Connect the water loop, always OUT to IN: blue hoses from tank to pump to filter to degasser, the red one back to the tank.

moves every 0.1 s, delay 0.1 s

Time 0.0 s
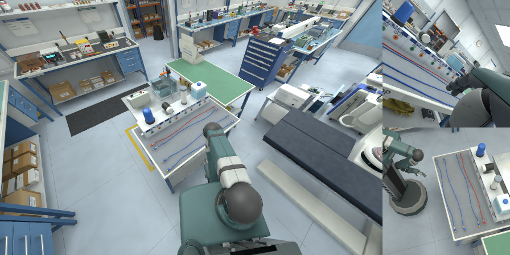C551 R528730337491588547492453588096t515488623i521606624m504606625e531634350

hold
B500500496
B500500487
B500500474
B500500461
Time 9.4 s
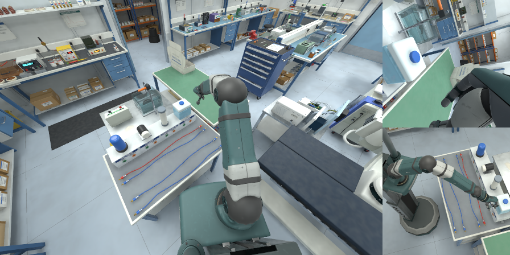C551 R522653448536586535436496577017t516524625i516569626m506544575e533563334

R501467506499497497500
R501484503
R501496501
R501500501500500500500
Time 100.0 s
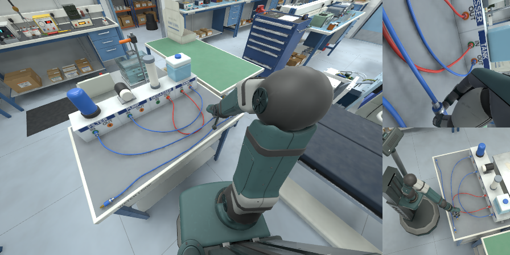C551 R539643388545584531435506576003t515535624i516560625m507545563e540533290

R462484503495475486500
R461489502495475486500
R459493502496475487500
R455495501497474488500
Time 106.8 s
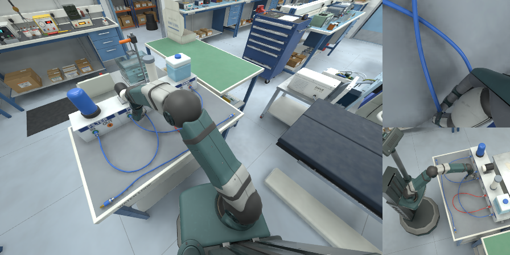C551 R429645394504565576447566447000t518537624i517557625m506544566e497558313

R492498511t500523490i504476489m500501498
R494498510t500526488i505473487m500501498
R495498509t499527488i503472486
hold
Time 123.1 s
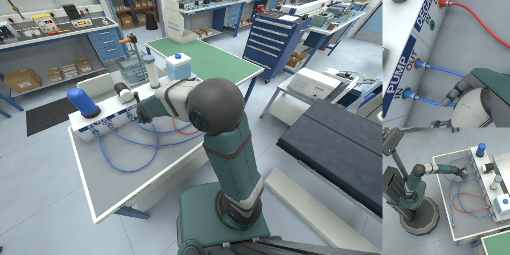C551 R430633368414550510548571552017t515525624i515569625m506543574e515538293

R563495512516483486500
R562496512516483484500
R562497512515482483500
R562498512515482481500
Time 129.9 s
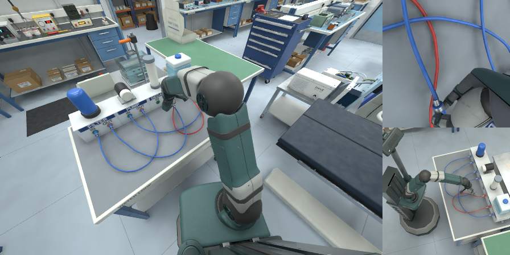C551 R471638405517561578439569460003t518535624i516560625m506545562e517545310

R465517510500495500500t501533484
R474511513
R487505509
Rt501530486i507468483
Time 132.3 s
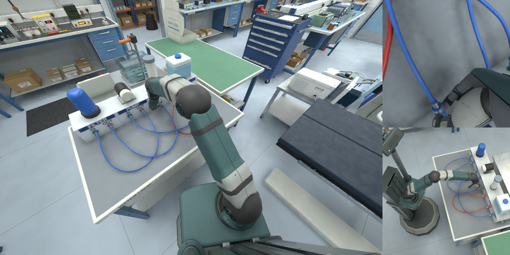C551 R450645415515562577438567458005t515533624i516560625m506545562e504560321

R496499506t501525490i504474488
R498500503t502528488i503471486
Rt502531485i500469483
Rt503534483i503466480
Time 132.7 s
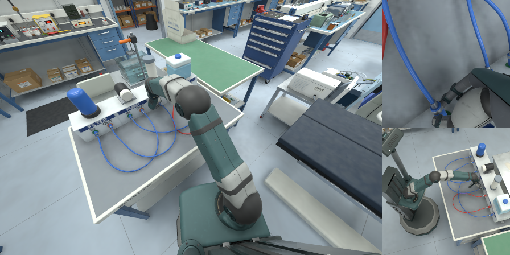C551 R449645416515562577438566459004t516534624i519560626m506545562e504561322

Ri505466481
Rt502525490i503475488
R500499502t501507498i501492498
R500499501t500499500i501501500
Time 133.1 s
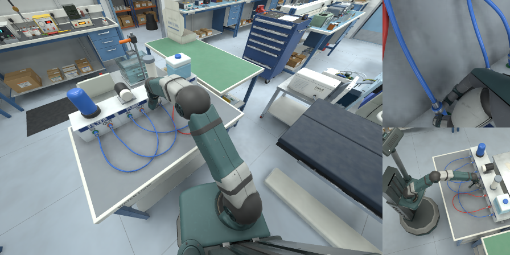C551 R449645416515562577438566459004t515534624i517560625m506545562e504561322

Rt500496500i500503500
R501500500501499500500t500495500i500505500
R504501496502497499500t500493500i499506499m500499505
R507501493503494498500t500495500i499505499m500499506
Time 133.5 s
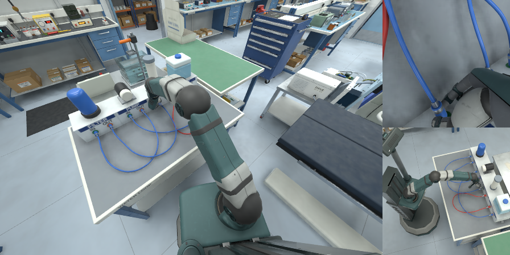C551 R449645416515561578438567459009t515531624i517564626m506545562e504561321

R509501490505490497500i499502500m500500506
R509502489507487496500t500501500i499501500m500499508
R508502491507486495500t500509499i500493499m500499505
R506501494505488495500t500504500i499495500m500499505
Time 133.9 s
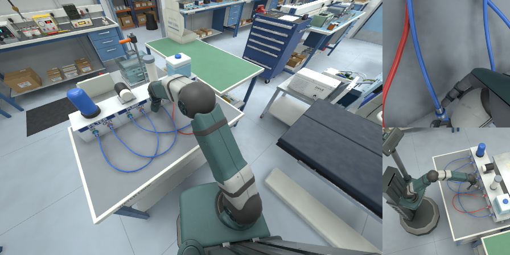C551 R452645413506555583447572456015t515526624i516568625m506544570e507555318

R503501497503493497500t500503500i500491500m500500502
R501500499501497499500t500501501i500498501
Ri500496500
Rt499503500i500495500
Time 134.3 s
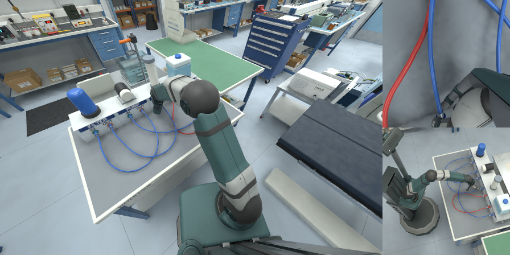C551 R453645411498551586456577454006t515531624i516561625m506543574e508553316

R500500500500500500500t499505500
Rt500505500i501495500
Rt500502500i500501500
Rt501510497i502488496m500500498
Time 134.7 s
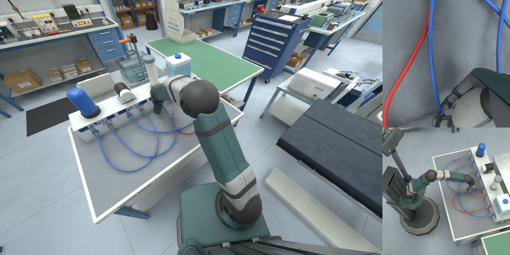C551 R453645411498551586456577454001t515534625i516558626m506543574e508553316

R500500501t502520492i504478490m500500497
Rt503526488i506471486m500500497
Rt503523490i505475488m500500497
Rt501516494i503483493m500500497
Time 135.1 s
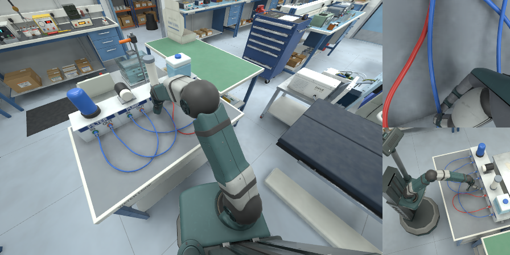C551 R453645411498551586456577454000t515536624i516556625m506543572e508553316

R498499502t501512496i502487495m500500497
R497499504m500500497
R495498507t501513496i503485495m500500497
R494498509t500516494i503482493m500500497
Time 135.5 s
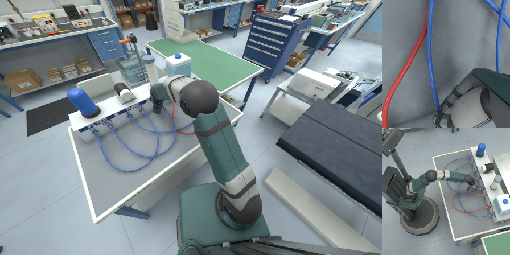C551 R453645412498551586456577453000t517536624i516556625m506544568e508554317

R493498510t500519493i503480492m500500497
R492498512t500522491i504477489m500500497
R492498512t500524490i504474488
R494499511t497526488i499471485m500501498
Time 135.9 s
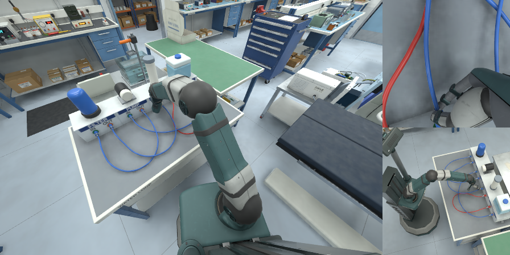C551 R451645413498552586456577453000t521538624i520557626m507544564e507555318

Rt499525489
hold
Ri504471485
hold
R496499509
R499501505t498516493i502481491m500500502
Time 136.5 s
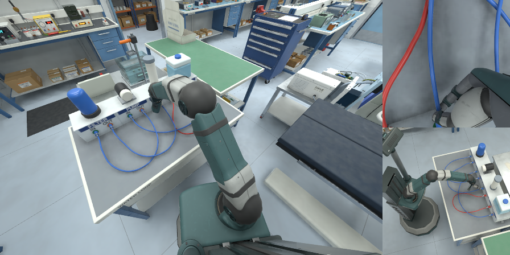C551 R451645414498552585457577453000t519538623i517557626m507545563e506556318

R502502501t497502499i500496498m500499507
R502501499t497490501i498509500m500497508
R502500499t498491501i499508500m500499508
R501500498t498486501i499513500
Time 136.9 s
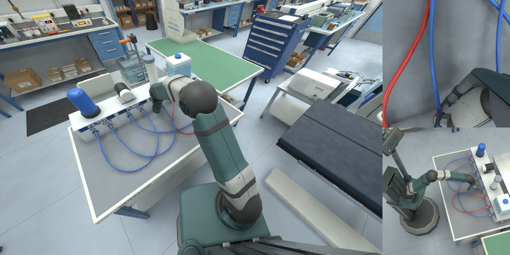C551 R452645412498551586456577454000t517536624i516559625m507543569e507554317

R500496494t499492500i499508500m500501503
R500483483500499501500t500496500i500504500
R502470472
R513464464499501501500
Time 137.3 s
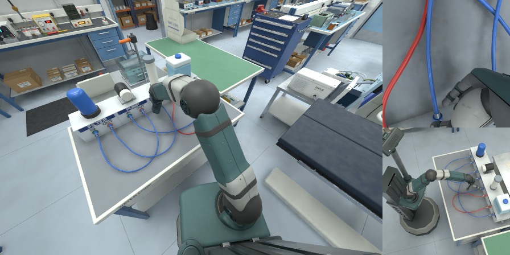C551 R452642409497550586456577454017t515524624i515570625m507543574e509551313

R526465466498504501500
R543473479496510501500
R555482493494516502500
R561489502494520502500
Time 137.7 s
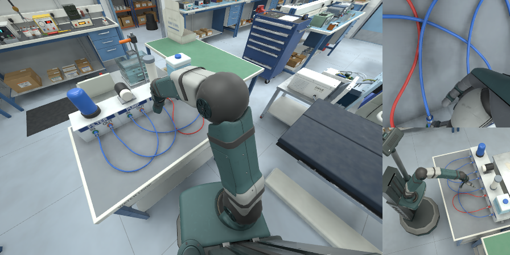C551 R463628396501553585451575455017t515524624i515569625m507543574e519540300

R563490506494521502500
R564491508494522502500
R564492510494522502500
R565492511495522502500
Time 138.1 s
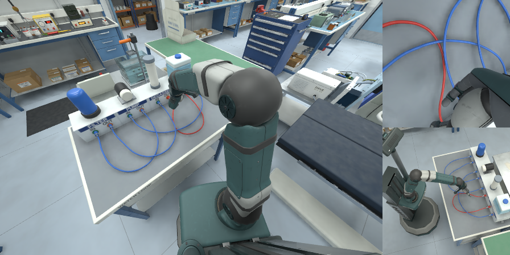C551 R489623397524560576436569466017t515524624i515569625m507543574e528536295

R566492512495523502500
R566493512495523503500
R565494512496523503500
R562494511496521502500
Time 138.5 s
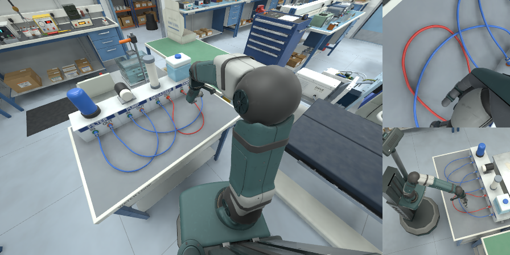C551 R517620400544567560425564484017t515524624i515569625m507543574e534535296

R558494511496519502500
R549495510497517502500
R538497507498513502500
R521498504499507501500
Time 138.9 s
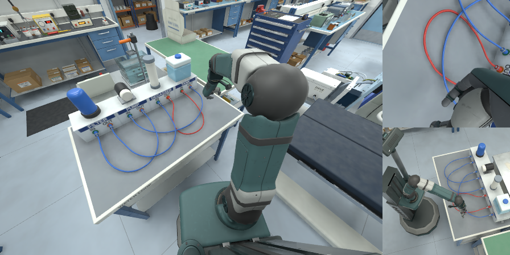C551 R540618403556571542421561503017t515524624i515569625m507543574e539536299

R508499501
hold
hold
hold
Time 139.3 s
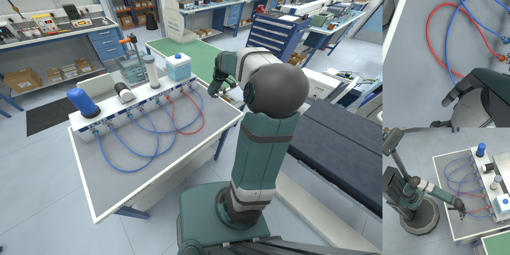C551 R546618404558572537421560507017t515524624i515569625m507543574e540536301

hold
hold
hold
hold
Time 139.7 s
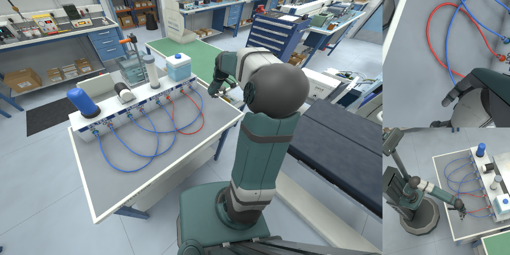C551 R546618404558572538421561507017t515524624i515569625m507543574e540536301

hold
hold
hold
hold
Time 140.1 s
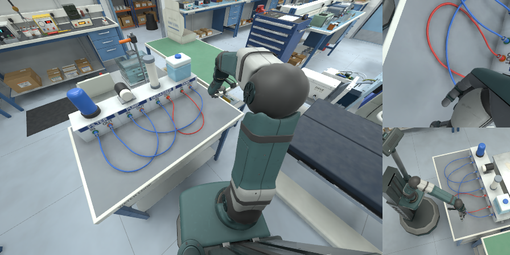C551 R546618404558572538421561507017t515524624i515569625m507543574e540536301

done
